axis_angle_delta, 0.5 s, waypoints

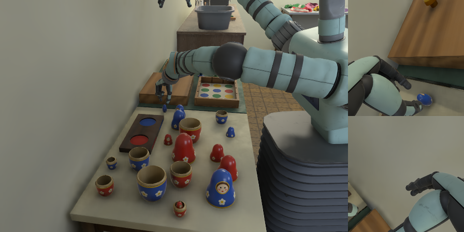R 533 -225 404, 0 0 -100, 100 0 0, 81, tips 13 -10 103, 18 89 104, 3 90 105. L 582 -183 54, 0 1 -100, -71 70 1, 14, tips 13 -21 104, 13 -58 106, 5 -37 62. Base. Camera 531 755 508, 1 -87 -49, -100 -1 -1

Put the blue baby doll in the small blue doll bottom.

right position: 0.0 0.0 0.0; rotation: -0.89 -0.45 -0.02 0.1
left position: -0.1 0.0 -2.2; rotation: -0.90 0.00 -0.44 0.8; gripper: 1.4; thumb: 0.0 0.0 0.0; index: 0.0 0.0 0.0; middle: 0.0 0.0 -0.1
base: 0.0 0.0 0.0
